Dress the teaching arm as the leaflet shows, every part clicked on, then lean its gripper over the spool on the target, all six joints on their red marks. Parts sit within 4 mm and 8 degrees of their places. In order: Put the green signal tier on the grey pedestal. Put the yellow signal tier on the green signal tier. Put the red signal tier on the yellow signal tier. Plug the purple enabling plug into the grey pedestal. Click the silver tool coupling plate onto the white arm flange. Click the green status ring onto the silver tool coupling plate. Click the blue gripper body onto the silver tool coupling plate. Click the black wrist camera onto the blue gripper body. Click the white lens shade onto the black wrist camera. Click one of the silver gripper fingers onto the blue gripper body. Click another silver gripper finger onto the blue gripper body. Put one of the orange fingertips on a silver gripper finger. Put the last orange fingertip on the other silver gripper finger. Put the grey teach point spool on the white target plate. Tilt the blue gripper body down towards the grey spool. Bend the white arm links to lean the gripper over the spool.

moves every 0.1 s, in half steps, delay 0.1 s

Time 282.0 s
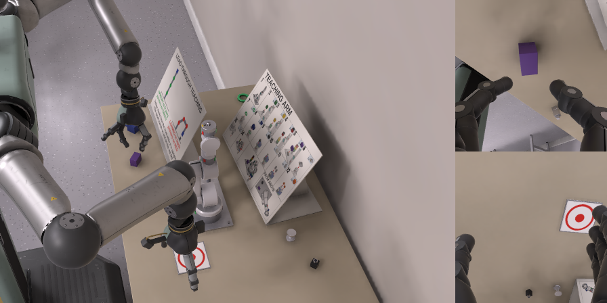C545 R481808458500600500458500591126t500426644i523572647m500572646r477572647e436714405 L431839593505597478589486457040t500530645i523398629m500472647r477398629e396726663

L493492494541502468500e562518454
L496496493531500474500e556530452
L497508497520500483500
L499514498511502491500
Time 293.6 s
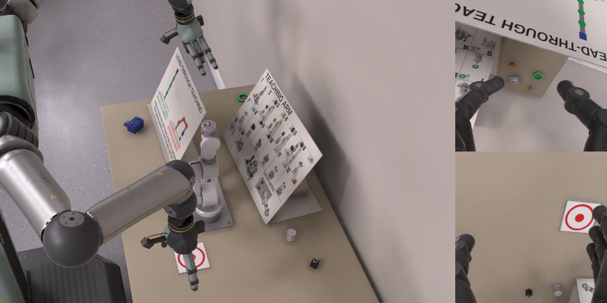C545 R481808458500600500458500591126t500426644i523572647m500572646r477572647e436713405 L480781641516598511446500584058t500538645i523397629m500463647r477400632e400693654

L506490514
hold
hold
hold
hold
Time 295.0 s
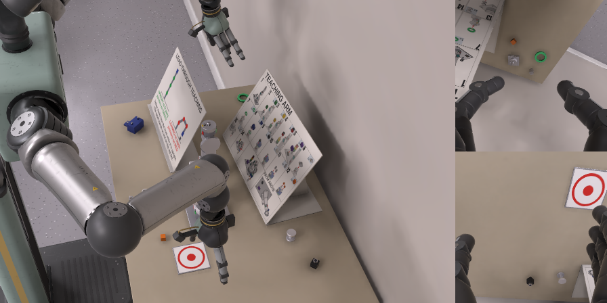C545 R501808464500600500458500591126t500426644i523572647m500572646r477572647e456713411 L502780649516598512442500582058t500538645i523397629m500463647r477400632e421693659

B547500500
B542500500
B533500500
B524499500
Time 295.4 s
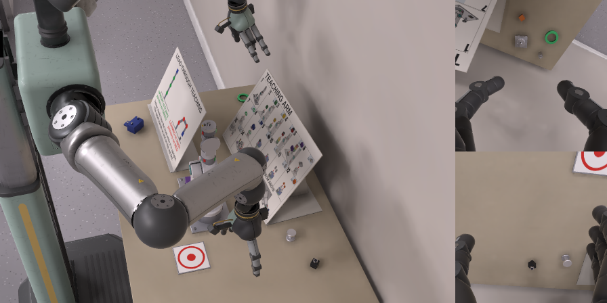C545 R521808470500600500458500591126t500426644i523572647m500572646r477572647e475713416 L522780655516598512442500582058t500538645i523397629m500463647r477400632e440693665

B513499500
hold
hold
hold
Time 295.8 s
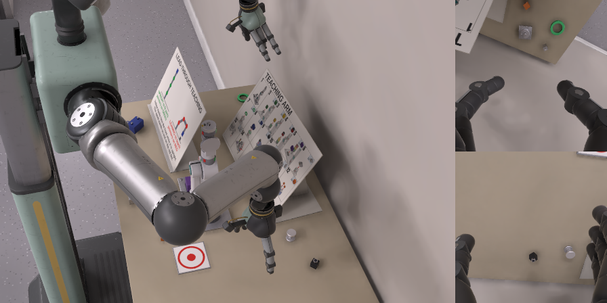C545 R527808471500600500458500591126t500426644i523572647m500572646r477572647e482713418 L528780657516598512442500582058t500538645i523397629m500463647r477400632e446693667

hold
hold
hold
hold
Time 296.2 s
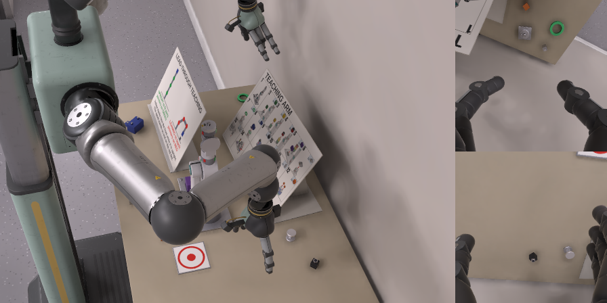C545 R527808471500600500458500591126t500426644i523572647m500572646r477572647e482713418 L528780657517598512442500582058t500538645i523397629m500463647r477400632e447693666

hold
hold
hold
L498516527
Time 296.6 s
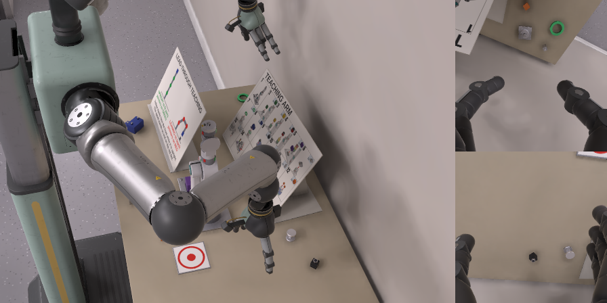C545 R527808471500600500458500591126t500426644i523572647m500572646r477572647e482713418 L528780657517598512442500582058t500538645i523397629m500463647r477400632e446693667

L499536552
L507564561
L519588554
L531604534
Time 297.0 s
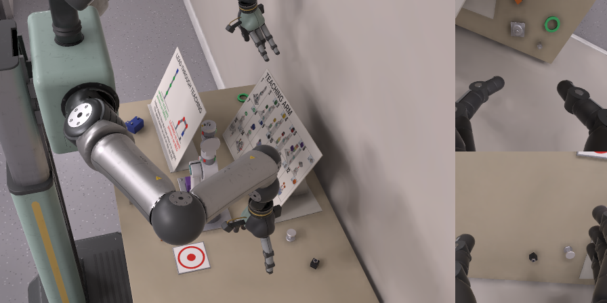C545 R527808471500600500458500591126t500426644i523572647m500572646r477572647e482713418 L529787665516598512442500582058t500538645i523397629m500463647r477400632e447698669

L540608512e554560474
L543608490e557560465
L541608475e558570459
L533608466e552572457
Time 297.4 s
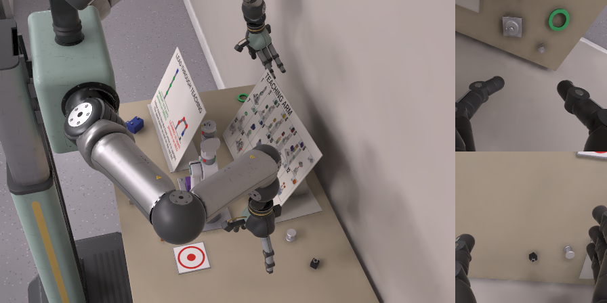C545 R527808471500600500458500591126t500426644i523572647m500572646r477572647e482713418 L537811669516598512442500582058t500538645i523397629m500463647r477400632e457710664

L524606463e546570459
L509594469
L499576481501498498500
L496552493
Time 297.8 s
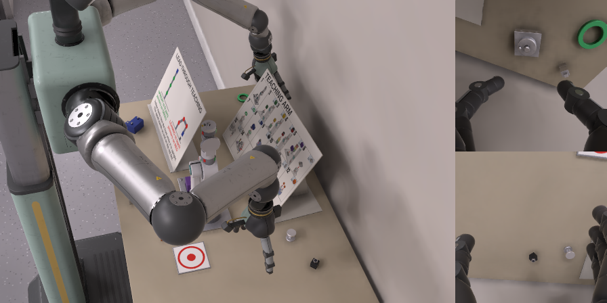C545 R527808471500600500458500591126t500426644i523572647m500572646r477572647e482713418 L542834663516598512442499582058t500538645i523397629m500463647r477400632e466725656

L495536496
L498516499
hold
L498498499
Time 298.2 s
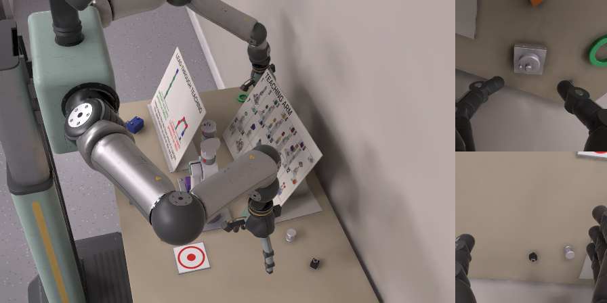C545 R527808471500600500458500591126t500426644i523572647m500572646r477572647e482713418 L542842662517598513442499581058t500538645i523397629m500463647r477400632e467731654

hold
hold
hold
L496516499498502499500
L497532497
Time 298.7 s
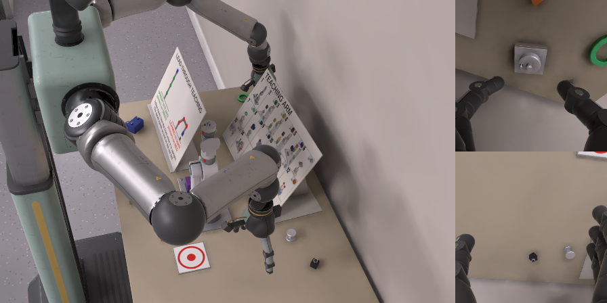C545 R527808471500600500458500591126t500426644i523572647m500572646r477572647e482713418 L542842662517598513442500581058t500538645i523397629m500463647r477400632e467731654

L497540495500502500500
L497536495500502500500
L497530497
L496524499t500498500m500502500r500497497
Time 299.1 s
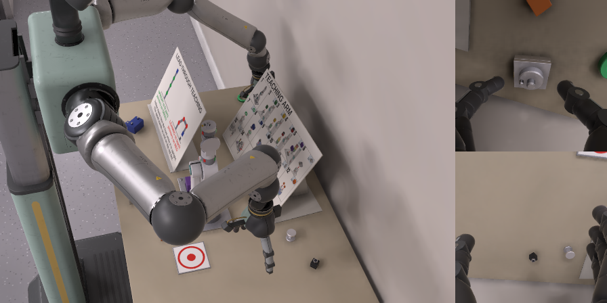C545 R527808471500600500458500591126t500426644i523572647m500572646r477572647e482713418 L542850661517598512443500582058t500538645i523397629m500463647r477400632e468737652

L498514501t500499500
L498508501t500492499i500503502m500513498r500499499
L498502501t500499500i500500501m500501500r500497497
Lt500496500m500505500
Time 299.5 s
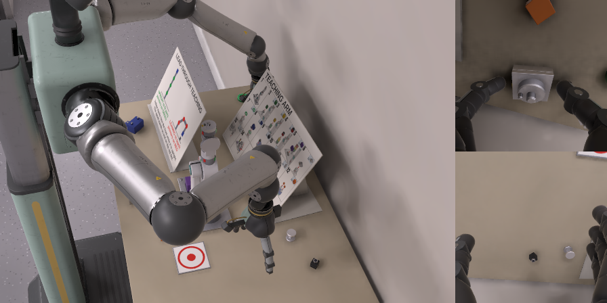C545 R527808471500600500458500591126t500426644i523572647m500572646r477572647e482713418 L542854661517598512443500582053t500537645i523398630m500466646r477401632e468740650

Lt500500501i500498499m500497501
Lt500499501m500501501
Lt500496500m500504500
Lt500495500m500505500
Lt500495500m500505500
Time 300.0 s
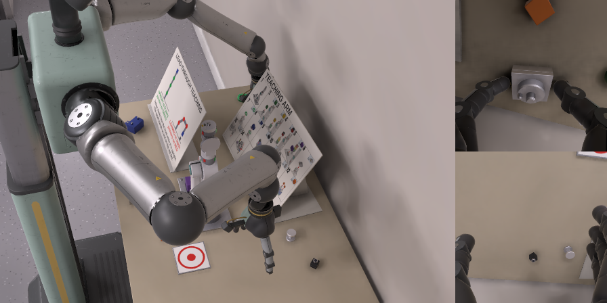C545 R527808471500600500458500591126t500426644i523572647m500572646r477572647e482713418 L542854660517598512443500582046t500534645i523397629m500470647r477401633e468740650

Lt500495500m500505500
Lt500495500m500505500
Lt500499500m500501500
Lt500486496i500502501m500522492r500498498
Lt500472489i500504504m500541479r500501500
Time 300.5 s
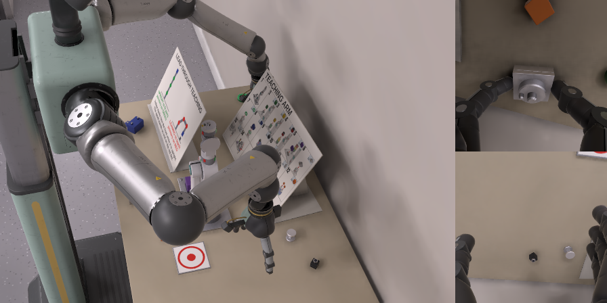C545 R527808471500600500458500591126t500426644i523572647m500572646r477572647e482713418 L542854661517598512443500582039t500531645i523397629m500474647r477401633e468740650

Lt500462482i500506505m500551467r500504503
Li500506505r500505504
Lt500465484i500506505m500548471r500504503
Lt500471489i500506505m500542478r500504503
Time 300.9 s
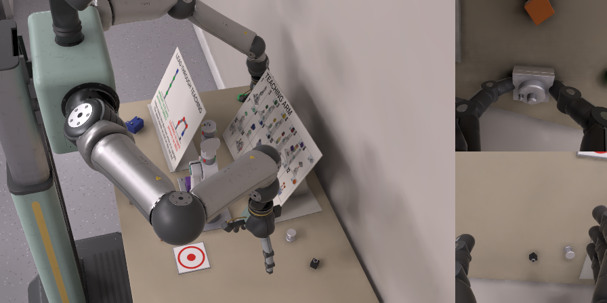C545 R527808471500600500458500591126t500426644i523572647m500572646r477572647e482713418 L542854661517598512443500582035t500528644i523404635m500476646r477408638e468740650

Lt500477492i500507505m500535484r500505503
Lt500483495i500507505m500526490
L498494501r500501501
L494474507499504498500m500527490r500502501
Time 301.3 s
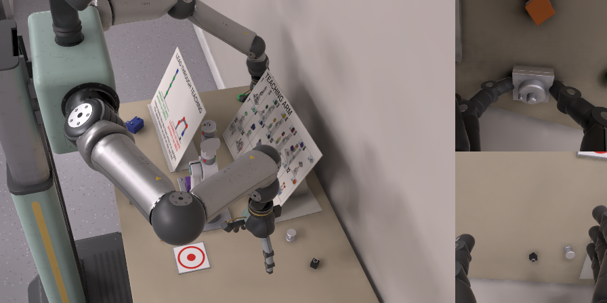C545 R527808471500600500458500591126t500426644i523572647m500572646r477572647e482713418 L542854660517598512443500582036t500528644i523411640m500475646r477414641e468740650

L489448516501508498500i500501500
L474422538500518500500t500480494i500499499m500530488r500501500
L456404556500528500500t500482495m500527490r500501501
L441390557500534500500t500480494m500530488r500502501e426426580
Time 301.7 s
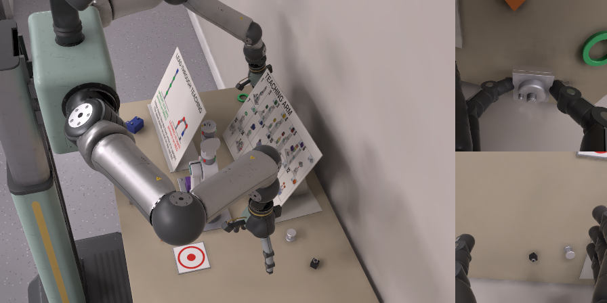C545 R527808471500600500458500591126t500426644i523572647m500572646r477572647e482713418 L539842666518598510452500588036t500529644i523415643m500475646r477415642e464732658

L435386541500538500500t500477492m500535484r500502501
L437388508500542500500t500473490m500540480r500499499
L440388478499544502500t500469488m500544476r500500499
L447394447499544502500t500466485m500548472r500501500
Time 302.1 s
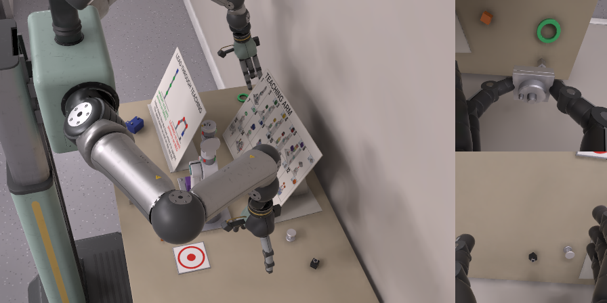C545 R527808472500600500458500591126t500426644i523572647m500572646r477572647e482713418 L525818671521598504480500598035t500529644i523415643m500476646r477416643e445715674

L453400425499544502500t500463483m500551467r500503502
L460410411501544502500r500505502e475448501
L465418402501546502500r500504502e490448491
L469426395499546502500r500502501
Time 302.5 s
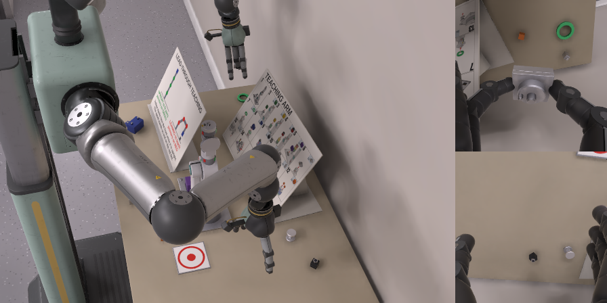C545 R527808471500600500458500591126t500426644i523572647m500572646r477572647e482713418 L516797654521598497513500599035t500528644i523415643m500476646r477420644e434704678

L472430391499546502500r500502500
L476432384499546502500
L476436384499544502500e526456468
L479438383500542500500e530454463
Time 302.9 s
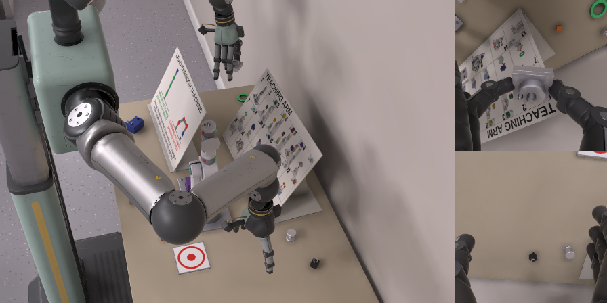C545 R527808471500600500458500591126t500426644i523572647m500572646r477572647e482713418 L511782630519598490545500589035t500528644i523415643m500476646r477423645e435695674

L479440383500542500500e534456458
L479442381499540502500t500466484m500549470r500500501e537456453
L479444381499538502500t500465484m500550469
L481444382498536499500t500464483m500551467
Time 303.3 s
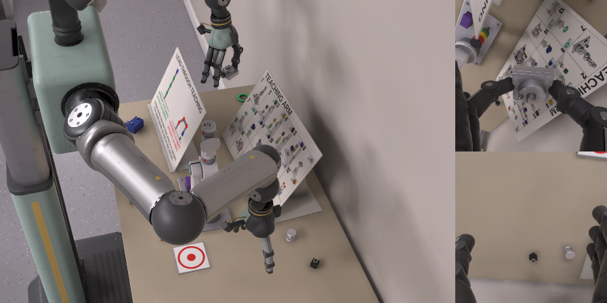C545 R527808471500600500458500591126t500426644i523572647m500572646r477572647e482713418 L506769604514598486570500571035t500528644i523415643m500475646r477422645e441684666

L481446382498534499500t500467486m500548472
L480446379498534501500t500468486i500496498m500547472e540460430
L479448381499532502500t500473490i500497498m500541480r500501500e535460425
L477448380500528500500t500478492m500535484e534464422
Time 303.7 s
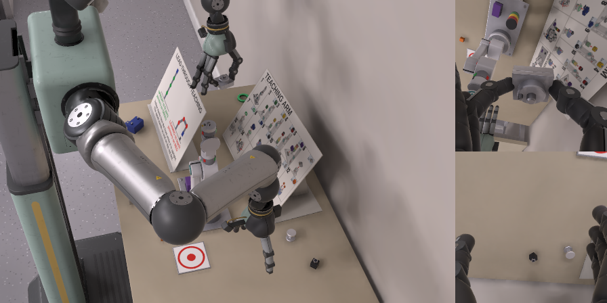C545 R527808471500600500458500591126t500426644i523572647m500572646r477572647e482713418 L503758578510598482586500550035t500528644i523414642m500475646r477423646e450676652

L479448383498526499500t500483495m500527490r500502500e530468419
L477450380498524499500i500501501r500500499e526468414
L476456384498520499500t500481494i500502501m500530488r500499500e523472411
L477466397498516501500t500483495i500501501m500527489e520482420
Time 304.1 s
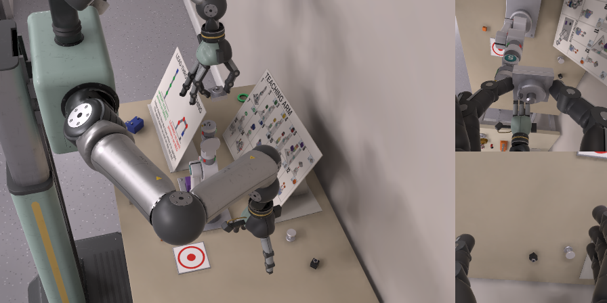C545 R527808471500600500458500591126t500426644i523572647m500572646r477572647e482713418 L498747551507598481594500533036t500528644i523413641m500475646r477425646e456667634

L479484423498512501500t500481494m500530488
L486504456498508499500t500483495m500527489
L493518483i500498499
L496514499r500499499
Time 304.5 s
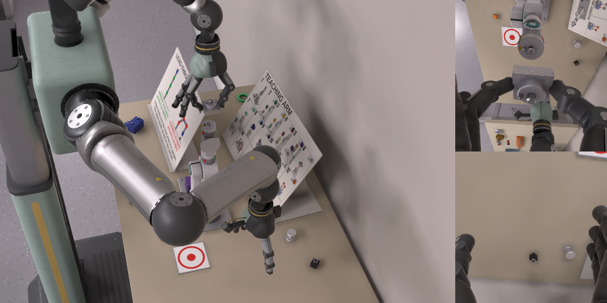C545 R527808471500600500458500591126t500426644i523572647m500572646r477572647e482713418 L495745536505598480597501526036t500529644i523413642m500475646r477423646e459665620

hold
hold
hold
L498500501
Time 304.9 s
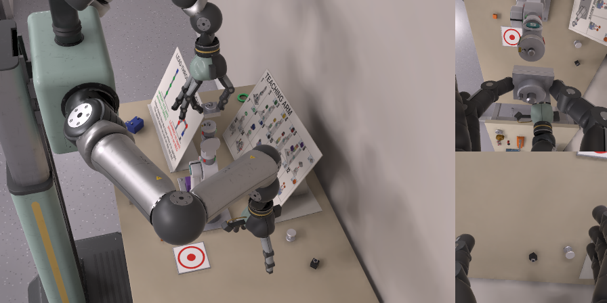C545 R527808471500600500458500591126t500426644i523572647m500572646r477572647e482713418 L495746536505598480597501526036t500529644i523412641m500475646r477422645e460666620

hold
hold
hold
hold
L494518507
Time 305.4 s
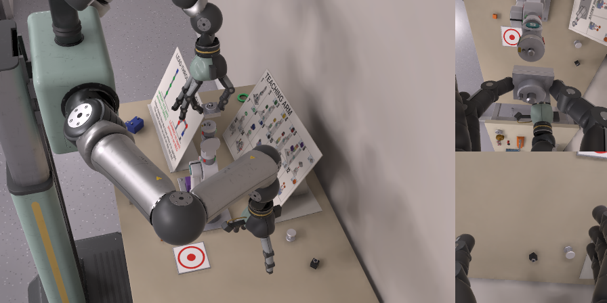C545 R527808471500600500458500591126t500426644i523572647m500572646r477572647e482713418 L495747536505598479597501526036t500529644i523412641m500475646r477422645e460666620

L493536510500502500500
L492542512
L492538512
L493530508
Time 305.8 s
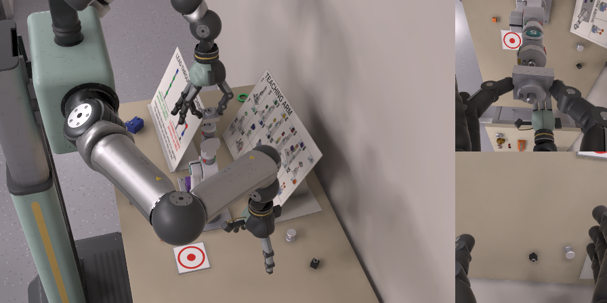C545 R527808471500600500458500591126t500426644i523572647m500572646r477572647e482713418 L494753538504598479597501525036t500529644i523412641m500475646r477422645e463669622

L494522505
L498516501
L498510501498502499500
L498504501
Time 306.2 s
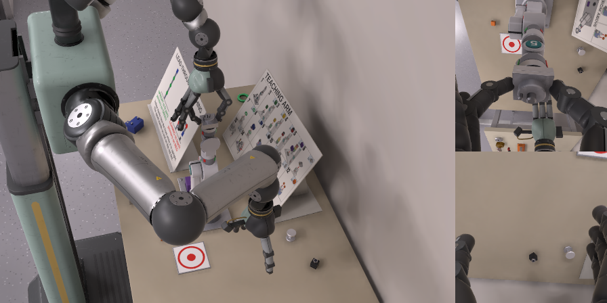C545 R527808471500600500458500591126t500426644i523572647m500572646r477572647e482713418 L494759539504598480597501525036t500529644i523412641m500475646r477422645e465672623

L497500503500500500500
hold
hold
L498506501
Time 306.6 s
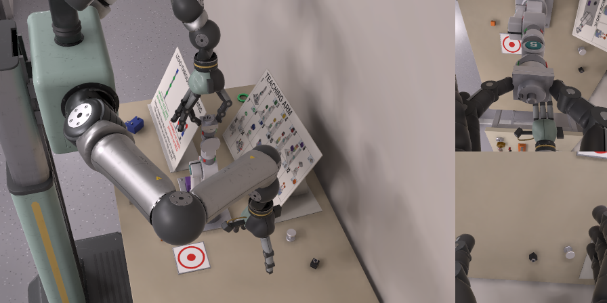C545 R527808471500600500458500591126t500426644i523572647m500572646r477572647e482713418 L494760539504598479597501524036t500529644i523412641m500475646r477422645e465672623

L498514501
L498520501t500481494m500530488
L498524501t500477492m500535485
L498518501t500473490m500539481
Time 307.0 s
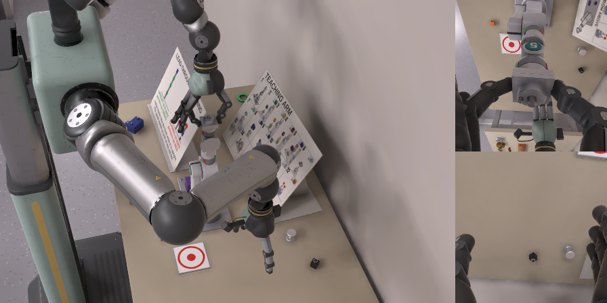C545 R527808471500600500458500591126t500426644i523572647m500572646r477572647e482713418 L494761539504598479597501524036t500529644i523412641m500475646r477422645e465673623

Lt500470488m500544477
Lt500468485m500545473
Lt500464483m500549469
hold
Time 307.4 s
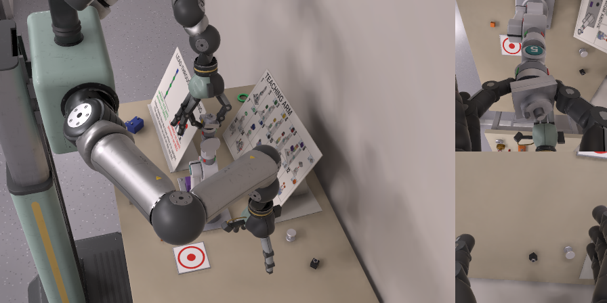C545 R527808471500600500458500591126t500426644i523572647m500572646r477572647e482713418 L494763539504598479597501524032t500527644i523412641m500478645r477422645e466674623

L498506501
L498508501
hold
L498508501
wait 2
L498504501
L498500501e497494495
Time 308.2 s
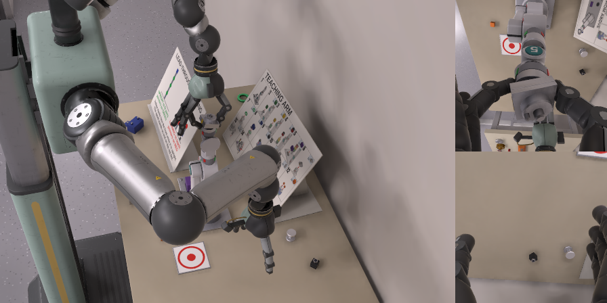C545 R527808471500600500458500591126t500426644i523572647m500572646r477572647e482713418 L494763539504598479597501524032t500527644i523412641m500478645r477422645e466675623

L498496501
L498494501
L498492499
hold
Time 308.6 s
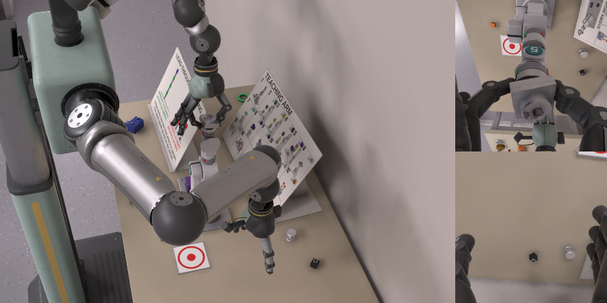C545 R527808471500600500458500591126t500426644i523572647m500572646r477572647e482713418 L494763539503598479597502524032t500527644i523412641m500477645r477422645e466674623

hold
L498494501
hold
L498496501
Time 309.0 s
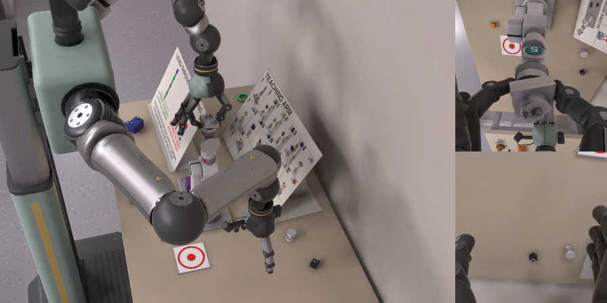C545 R527808471500600500458500591126t500426644i523572647m500572646r477572647e482713418 L494763539504598479597502524032t500527644i523412641m500477645r477422645e466674623

L498498501t500472489m500540480
Lt500490497m500515495
L498498501t500501500m500500501
hold
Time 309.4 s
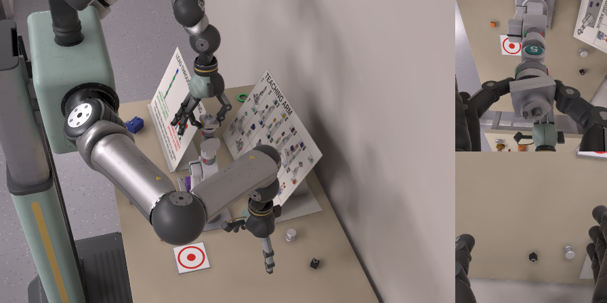C545 R527808471500600500458500591126t500426644i523572647m500572646r477572647e482713418 L494763539504598479597501524034t500528644i523412641m500476646r477422645e466674623

L498500501t500501500m500501500
Lm500500499
Lt500502500m500499499
Lt500507500i500495497m500492499r500492496
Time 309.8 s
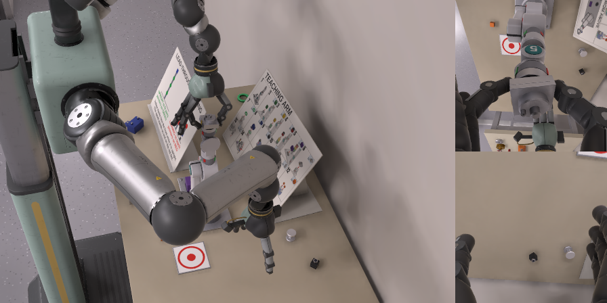C545 R527808471500600500458500591126t500426644i523572647m500572646r477572647e482713418 L494763539504598479597501524038t500530644i523412641m500474646r477422645e466673623

Lt500511500i500491493m500489500r500486493
Lt500508501i500493495r500486492
Lt500504501i500492494m500495501r500487491
Lt500500501i500492493m500499501r500488491
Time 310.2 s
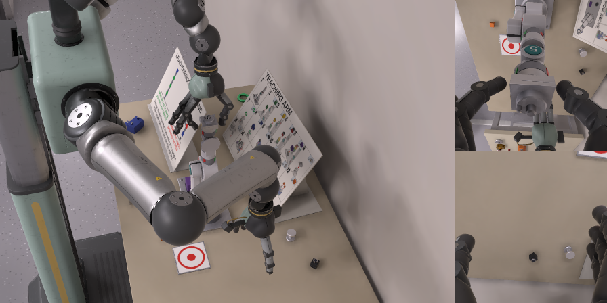C545 R527808471500600500458500591126t500426644i523572647m500572646r477572647e482713418 L494763539504598479597501524056t500538645i523405636m500464646r477409638e466674623

Lt500499500
hold
Li500497498r500497498
Li500498498
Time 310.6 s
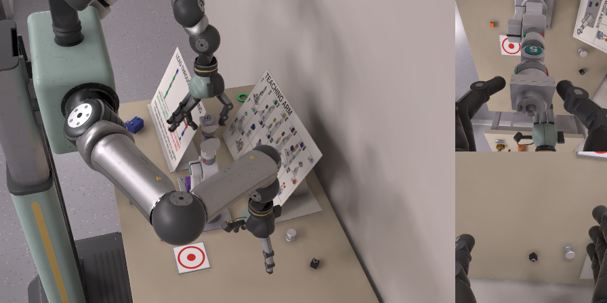C545 R527808471500600500458500591126t500426644i523572647m500572646r477572647e482713418 L494763539504598479597501524056t500538645i523402633m500464647r477399630e466674623

Li500496496
hold
Lr500499499
hold
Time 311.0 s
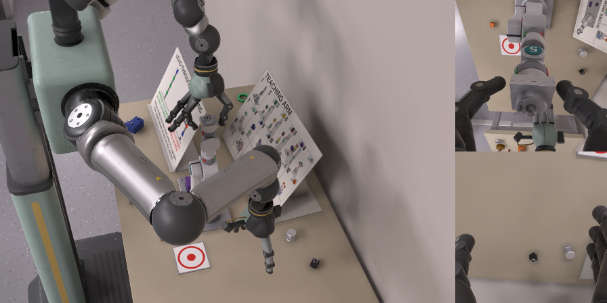C545 R527808471500600500458500591126t500426644i523572647m500572646r477572647e482713418 L494763539504598479597501524056t500537645i523398629m500464647r477398630e466674623

L496496501
hold
L498498501
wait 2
L498494501t500498500m500503500r500499499
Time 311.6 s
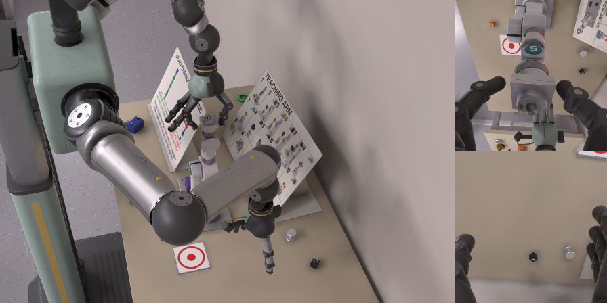C545 R527808471500600500458500591126t500426644i523572647m500572646r477572647e482713418 L494763539504598479597501524056t500537645i523398629m500464647r477398630e466673623

L498488499t500495499i500502502m500508499r500501500
L498484499t500498500i500499500m500503500r500499499
L498486501t500500501m500499500r500497497
Lt500501500r500497498
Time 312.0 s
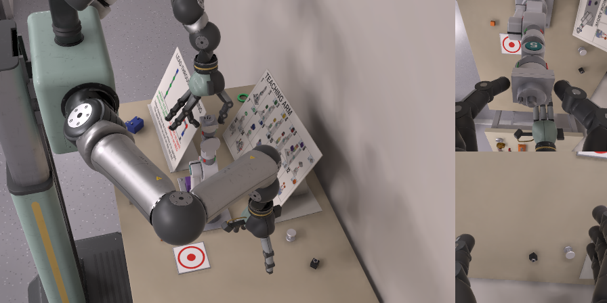C545 R527808471500600500458500591126t500426644i523572647m500572646r477572647e482713418 L494760538504598479597501524048t500535645i523397629m500469646r477401632e465673623

Lt500501500r500496496
L498498501t500498500m500502500r500498498
Lt500495500i500499499m500505500
hold
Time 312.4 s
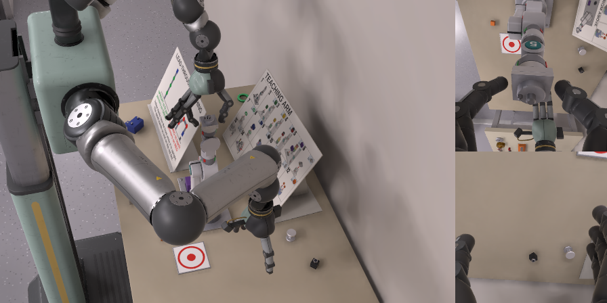C545 R527808471500600500458500591126t500426644i523572647m500572646r477572647e482713418 L494760538504598479597501524050t500535645i523399630m500467646r477398629e465672623

Lt500495500m500505500
Lt500495500m500505500
Lt500495500m500505500
Lt500499500m500501500
Lt500486496i500500499m500521493r500502502
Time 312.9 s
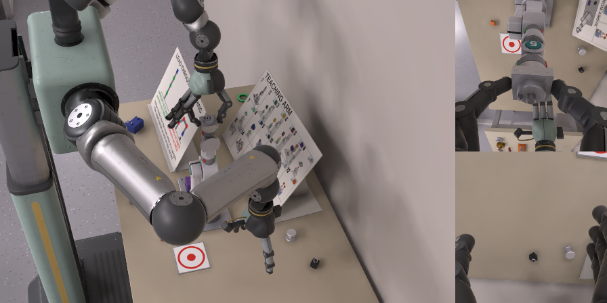C545 R527808471500600500458500591126t500426644i523572647m500572646r477572647e482713418 L494760538504598479597501524039t500530645i523399631m500473647r477398629e465672623

Lt500472489i500503502m500540480r500506505
Lt500462481i500505504m500552467
Lt500463482i500506504m500550468r500506505
Lt500463482i500504503m500551468r500506505
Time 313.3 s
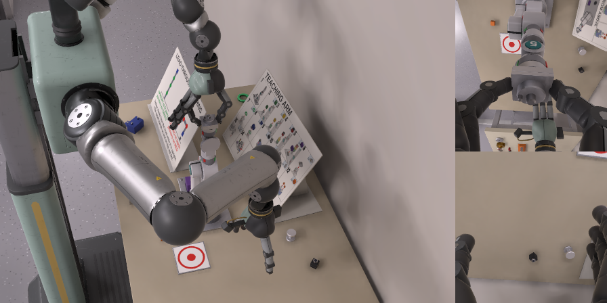C545 R527808471500600500458500591126t500426644i523572647m500572646r477572647e482713418 L494760538504598479597501524035t500527644i523406636m500475646r477403634e465672623

Li500503502r500507505
Lr500507505
hold
L498500501i500498499r500505503
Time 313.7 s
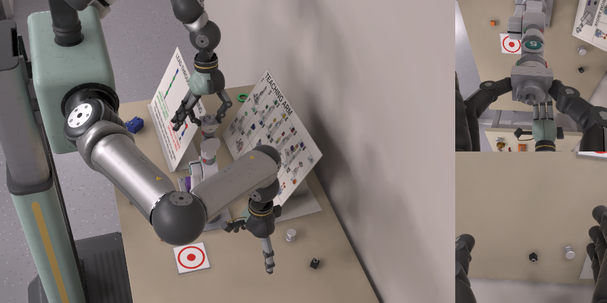C545 R527808471500600500458500591126t500426644i523572647m500572646r477572647e482713418 L494760538504598479597501524035t500527644i523413641m500475646r477410639e465672623

L498508501
L498514501
L498520501t500464483r500503502
L498526501
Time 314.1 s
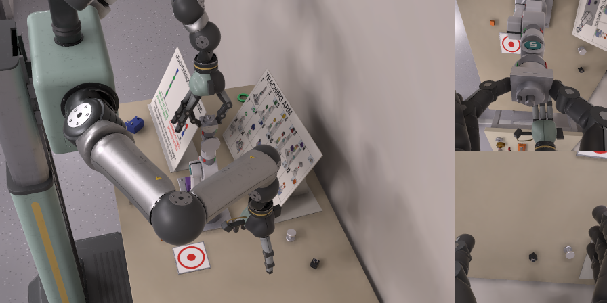C545 R527808471500600500458500591126t500426644i523572647m500572646r477572647e482713418 L494761538505598479597501524034t500527644i523411640m500474645r477414642e465673623

hold
L497522503
Lr500499499
hold
hold
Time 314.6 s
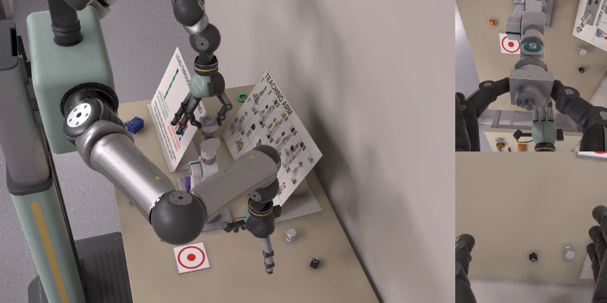C545 R527808471500600500458500591126t500426644i523572647m500572646r477572647e482713418 L494762538505598478597501524034t500526644i523411640m500474645r477416643e466674623

L495520503r500502501
L497522503
hold
hold
